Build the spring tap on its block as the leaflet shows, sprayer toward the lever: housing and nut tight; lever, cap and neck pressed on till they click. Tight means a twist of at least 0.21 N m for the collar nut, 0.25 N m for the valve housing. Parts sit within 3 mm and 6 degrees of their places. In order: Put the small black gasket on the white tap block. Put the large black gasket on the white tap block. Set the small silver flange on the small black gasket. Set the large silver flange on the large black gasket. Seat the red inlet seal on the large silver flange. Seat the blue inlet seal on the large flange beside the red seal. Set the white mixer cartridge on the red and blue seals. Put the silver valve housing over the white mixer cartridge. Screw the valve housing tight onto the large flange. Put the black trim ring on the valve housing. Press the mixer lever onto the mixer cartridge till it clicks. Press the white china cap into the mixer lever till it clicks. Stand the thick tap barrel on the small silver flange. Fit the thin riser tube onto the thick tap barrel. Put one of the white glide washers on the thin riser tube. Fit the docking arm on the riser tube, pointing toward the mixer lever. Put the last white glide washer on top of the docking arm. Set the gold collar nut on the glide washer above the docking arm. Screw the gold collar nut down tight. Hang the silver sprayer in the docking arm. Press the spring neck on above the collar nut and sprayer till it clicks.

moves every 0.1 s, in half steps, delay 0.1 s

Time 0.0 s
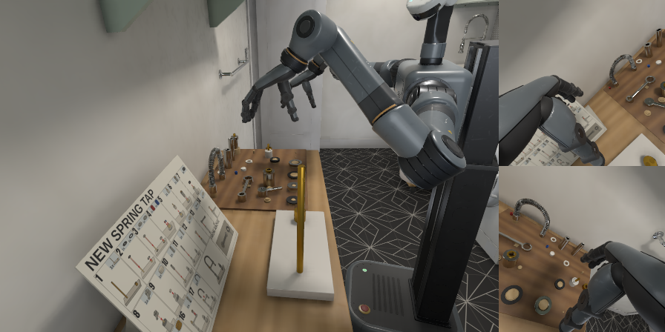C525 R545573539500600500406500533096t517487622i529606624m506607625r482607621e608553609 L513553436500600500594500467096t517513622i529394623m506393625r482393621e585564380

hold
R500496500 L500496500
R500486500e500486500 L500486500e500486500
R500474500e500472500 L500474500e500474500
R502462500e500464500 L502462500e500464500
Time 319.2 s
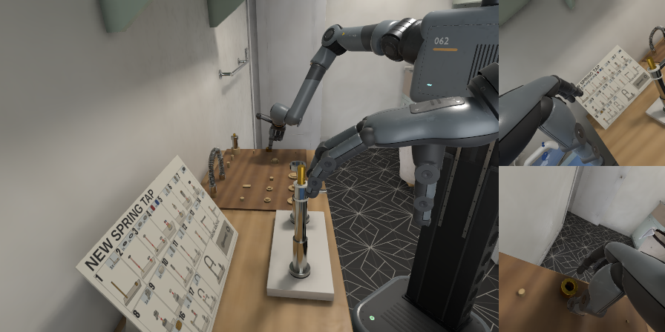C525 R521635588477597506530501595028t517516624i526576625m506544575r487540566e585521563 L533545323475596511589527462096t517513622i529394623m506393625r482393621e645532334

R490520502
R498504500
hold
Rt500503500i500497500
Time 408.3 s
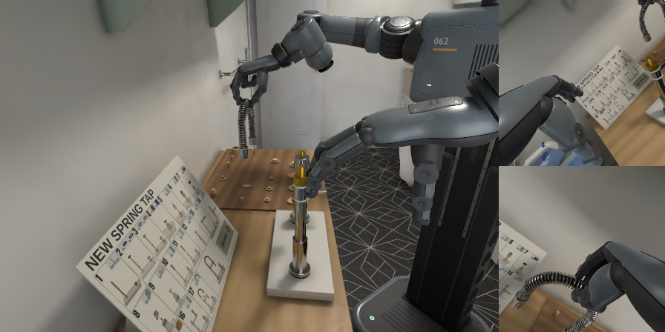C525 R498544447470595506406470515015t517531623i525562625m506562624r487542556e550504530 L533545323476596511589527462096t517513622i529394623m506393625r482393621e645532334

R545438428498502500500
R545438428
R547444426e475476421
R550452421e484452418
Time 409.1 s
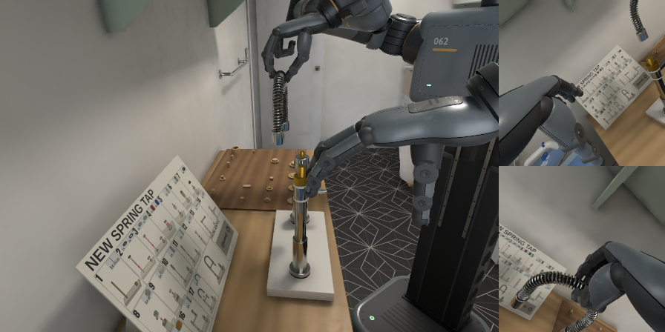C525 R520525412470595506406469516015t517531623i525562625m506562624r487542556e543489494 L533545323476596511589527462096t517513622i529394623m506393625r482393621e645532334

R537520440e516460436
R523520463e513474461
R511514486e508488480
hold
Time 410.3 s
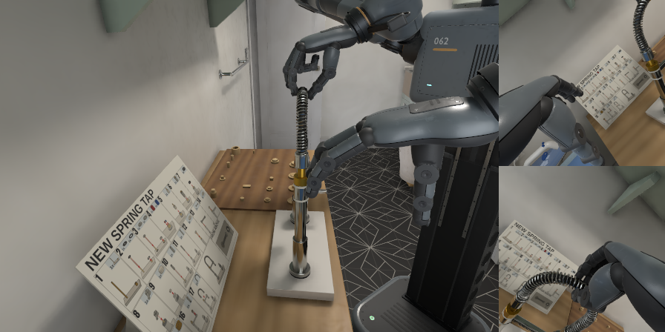C525 R526532401469595506406469514015t517531623i525562625m506562624r487542556e547481484 L533545323476596511589527462096t517513622i529394623m506393625r482393621e645532334

R502516500
R502516500
R500514500
R500512500
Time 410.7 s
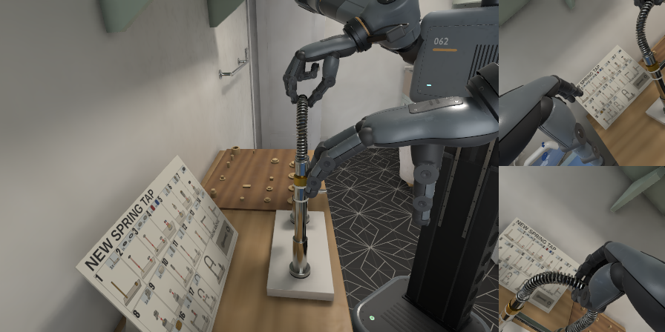C525 R526536401469595506406468513015t517530623i525562625m506562624r487542556e547482484 L533545323476596511589527462096t517513622i529394623m506393625r482393621e645532334

R500516500
R500522498
R500526498
hold
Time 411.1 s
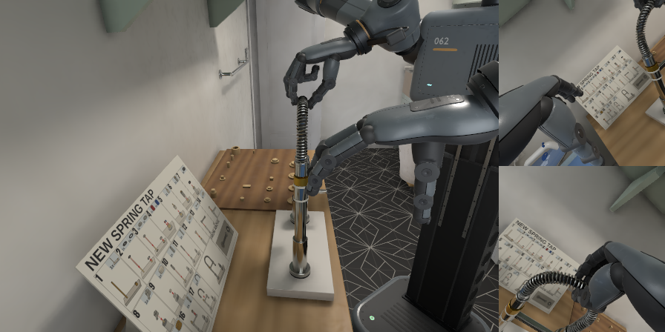C525 R526536401468594505407467514015t517531623i525562625m506562624r487542556e546483484 L534545323475596511589527462096t517513622i529394623m506393625r482393621e645532334

hold
R498514498
R498506498
R498498498
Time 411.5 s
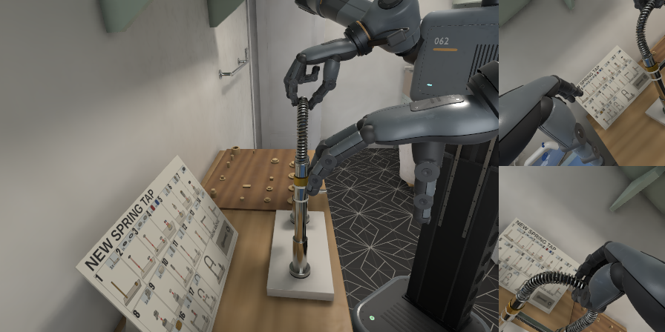C525 R526537401468595505406467513015t517531623i525562625m506562624r487542556e546483484 L534545323475596511589527462096t517513622i529394623m506393625r482393621e645532334

R498490500
hold
R500492498
hold
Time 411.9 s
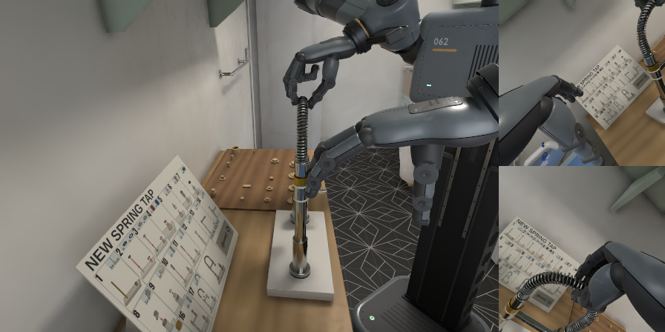C525 R526536401469595506406469513016t517530623i525562625m506561624r487542556e546482484 L533545323476596511589527462096t517513622i529394623m506393625r482393621e645532334

hold
R500494498
R500498498t503527489i499487495m500487494r500501500
R500500498t501510498i500495499m500496499r500501500
Rt500499500i500501500m500501500r500499500
Rt500499500i500501500m500501500r500499500
Rt500499500i500502500m500502500
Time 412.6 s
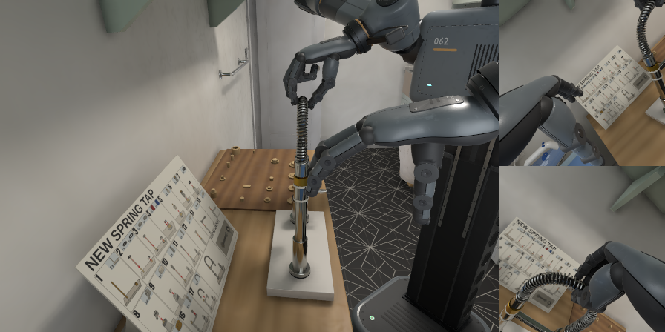C525 R526536401469595505406468513019t516528624i525563625m506563625r487542556e546483484 L533545323475596511589527462096t517513622i529394623m506393625r482393621e645532334

Rt500499500i500502500m500502500
Rt501496500i501506500m500506500r500500502
Rt501492500i501508500m500509500r500499505
Rt501494500i501507500r500500506
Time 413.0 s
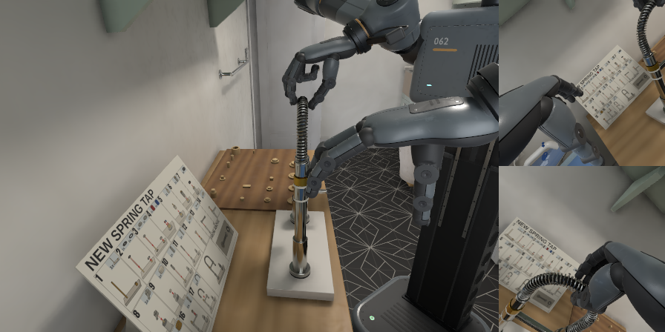C525 R526536401469595505406468513026t517525624i525567625m506567625r487542557e546483484 L533545323476596511589527462096t517513622i529394623m506393625r482393621e645532334

Rt500497500r500499506
Rr500499505
Rr500499504
hold
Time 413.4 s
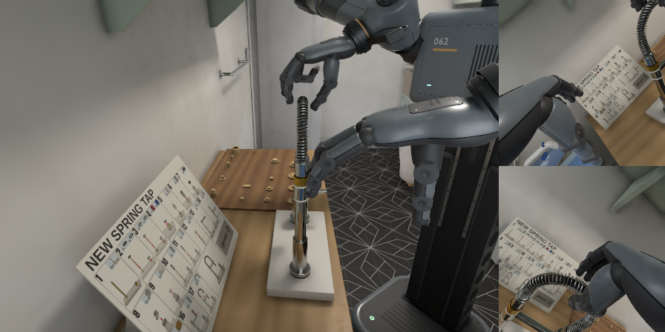C525 R526536401469595506406468513036t517520624i526572625m506573625r487540565e546483484 L533545323476596511589527462096t517513622i529394623m506393625r482393621e645532334

hold
Rr500500501
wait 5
R505484503e507484503
R510468510t500498500i500503500m500502500e512470510
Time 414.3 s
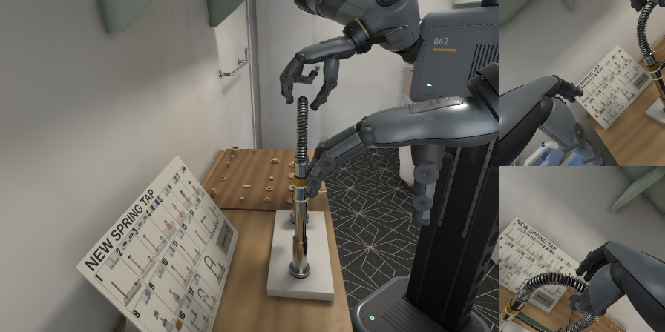C525 R526535401469595506406468513036t517520624i526572625m506573625r487540567e547481484 L533545323476596511589527462096t517513622i529394623m506393625r482393621e645532334

R508462533t500492500i501508500m500508500e511472535
R501464557t500487500i501513500m500513500e507482560
R490474575t500483500i502517500m500517500e505492577
R484484585t500484500i501516500m500516500e506498586
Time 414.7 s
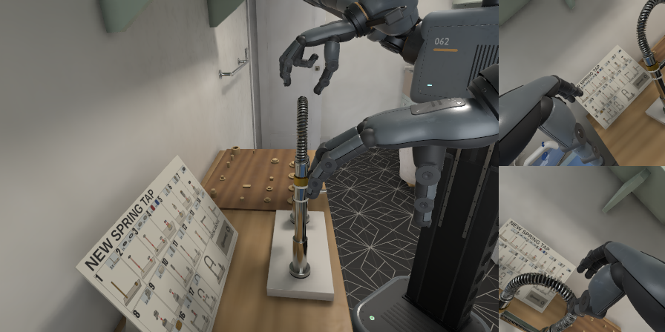C525 R527528412469595505406468513060t517509624i527585625m506585625r487540567e549477496 L534545323475596511589527462096t517513622i529394623m506393625r482393621e645532334

R484490585e511504588
R486490576e515506581
R489492559
R493494540
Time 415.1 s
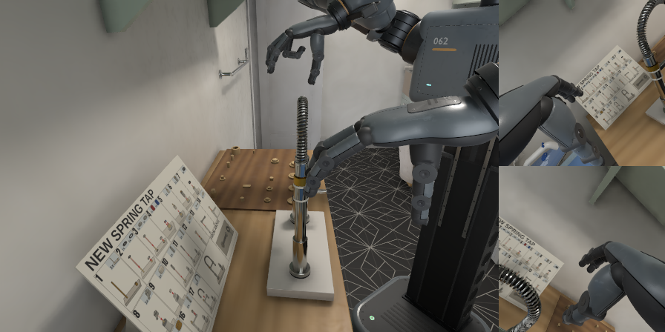C525 R523525429469595505406469513081t517498624i528595625m506595625r487540567e552478514 L533545323476596511589527462096t517513622i529394623m506393625r482393621e645532334

R496498521
hold
hold
hold
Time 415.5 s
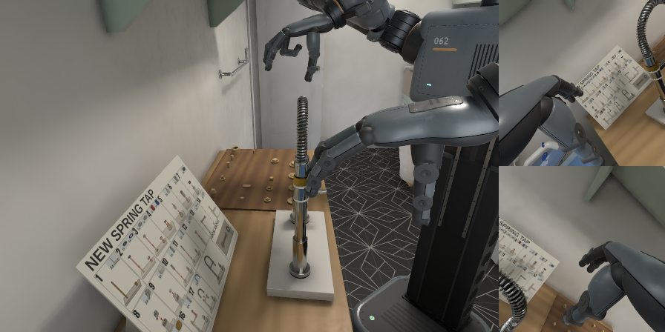C525 R523525431469595505406469513081t517498624i528595625m506595625r487540567e552479517 L533545323476596511589527462096t517513622i529394623m506393625r482393621e645532334

hold
hold
hold
hold
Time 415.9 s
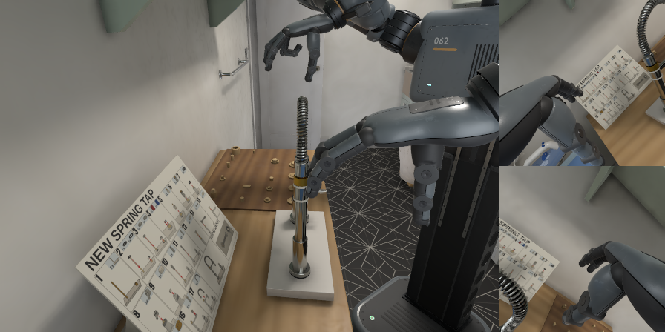C525 R523525431469595506406469513081t517498624i528595625m506595625r487540567e552479517 L533545323475596511589527462096t517513622i529394623m506393625r482393621e645532334

hold
hold
hold
hold
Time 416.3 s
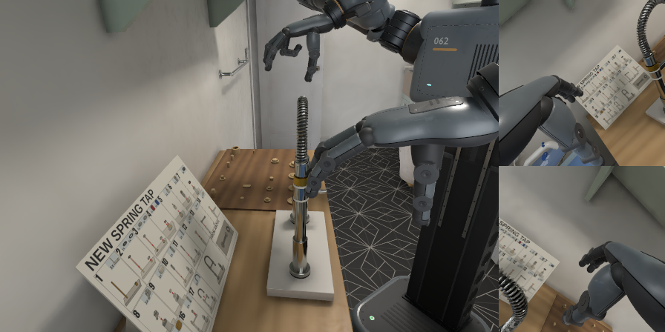C525 R523525431469595506406469513081t517498624i528595625m506595625r487540567e552479517 L533545323476596511589527462096t517513622i529394623m506393625r482393621e645532334

done
